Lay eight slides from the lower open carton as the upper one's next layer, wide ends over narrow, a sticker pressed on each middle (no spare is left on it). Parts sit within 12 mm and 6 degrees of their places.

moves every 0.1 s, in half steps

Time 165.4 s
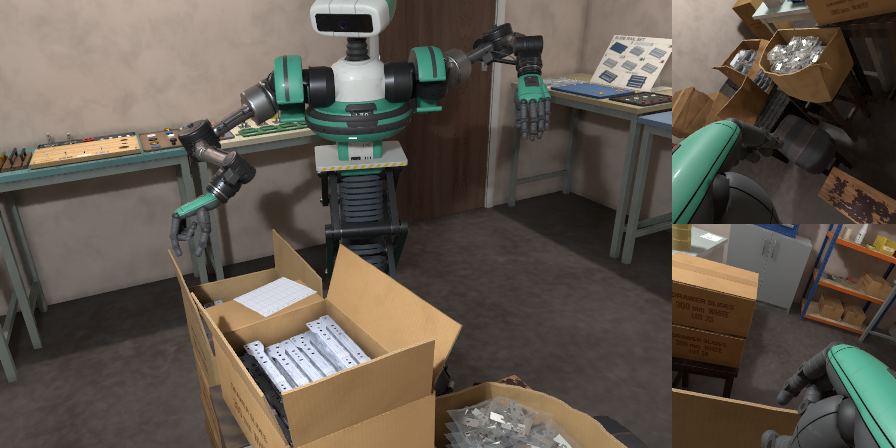C523 R414637531492592462404483480014t515526625i515568626m507544575r490540566l478539559e401597629 L617592601500600500512500599096t515512623i521394624m504394625r487393622l472396602e629550708

R588604495512484492500e538538476
R577608492515482491500e538538481
R561612492517478490500e536536484
R533604492520478489500
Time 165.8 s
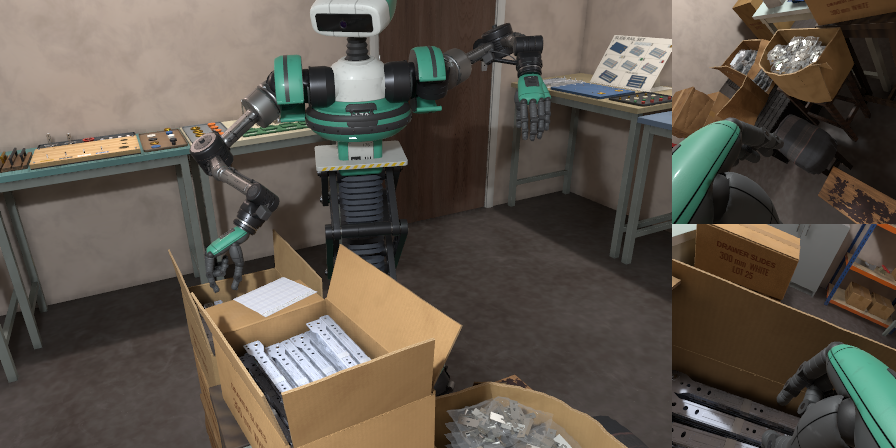C523 R431660530502596472406492466014t515526625i515568626m507544575r490540566l478539559e409606625 L617592601500600500512500599096t515512623i521394624m504394625r487393622l472396602e629550709

R511584494519480490500
R500548496511488494500
hold
hold
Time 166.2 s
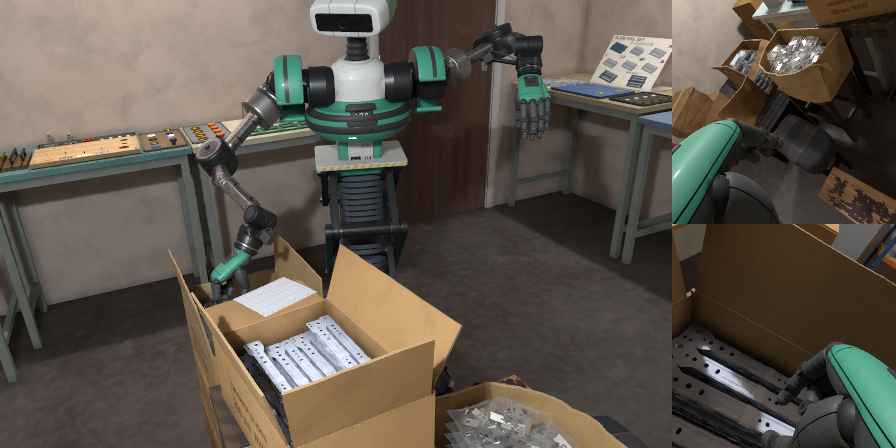C523 R432672529509598481410500457014t515526625i515568626m507544575r490540566l478539559e412608624 L617592601500600500512500599096t515512623i521394624m504394625r487393622l472396602e629549708

hold
hold
hold
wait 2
R500528494500498500500
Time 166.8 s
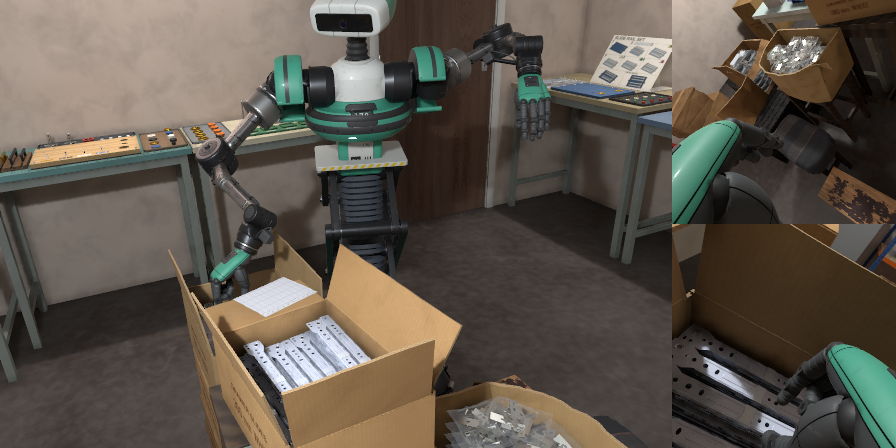C523 R432672529509598481410500457014t515526625i515568626m507544575r490540566l478539559e412608624 L617592601500600500512500599096t515512623i521394624m504394625r487393622l472396602e629549708

R501556487
R502560490500498500500
R500542496
R504526501
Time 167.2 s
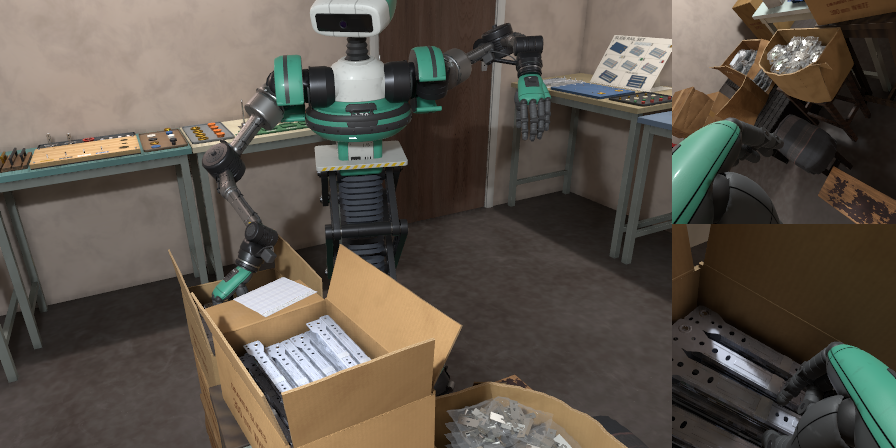C523 R433683527509598481410500455014t515526625i515567626m507544575r490540566l478539559e416612623 L617592601500600500512500599096t515512623i521394624m504394625r487393622l472396602e629549708

R509516506
R511514509
R514514508
R507512503
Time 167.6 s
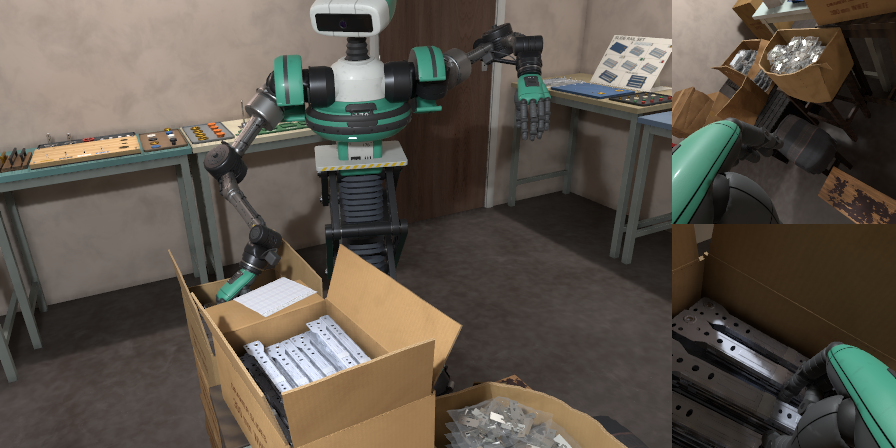C523 R434684528509598481410499456015t515526625i515569626m507544575r490540566l478539559e417613623 L617592601500600500512500599096t515512623i521394624m504394625r487393622l472396602e629549708

R504518501i500498499
R500516500
R498506499i499499499
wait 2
Rt500505500i500501501
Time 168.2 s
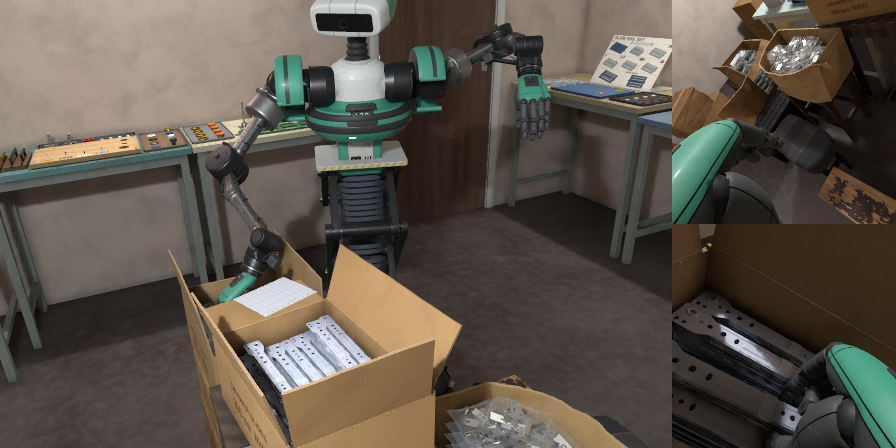C523 R435687528509598481410500455014t515527625i515567625m507544575r490540566l478539559e418614623 L617592601500600500512500599096t515512623i521394624m504394625r487393622l472396602e629549708

hold
Rt500506500
Rt500506500
Rt501516495i502483495m500500498r500500499l501500499
Rt503531487i505469487m500500497r500500497l501500497
Rt505541478i508459479m500500497
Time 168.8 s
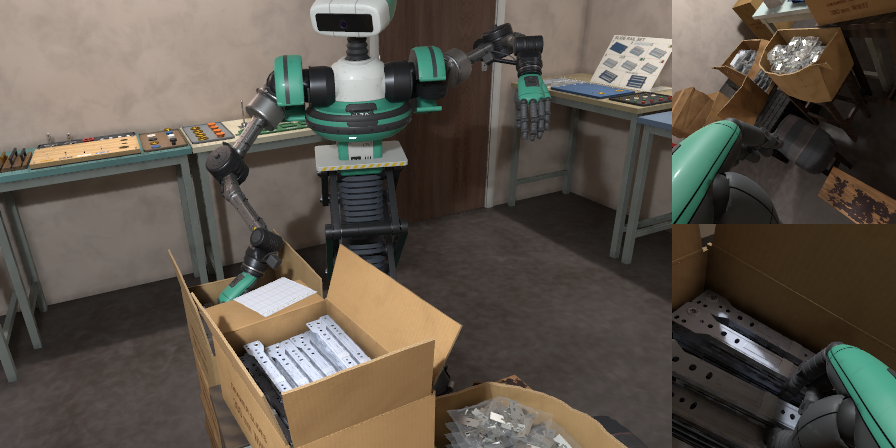C523 R435687528510598481410500456008t516532624i519566625m507544572r490540564l479539558e418614623 L617592601500600500512500599096t515512623i521394624m504394625r487393622l472396602e629549708

Rm500500497r500500497
Rt505539479m500500497r500500497l501500497
Rm500500497
Rt509538479m500500497r500500497
Rm500500497r500500497l500500498
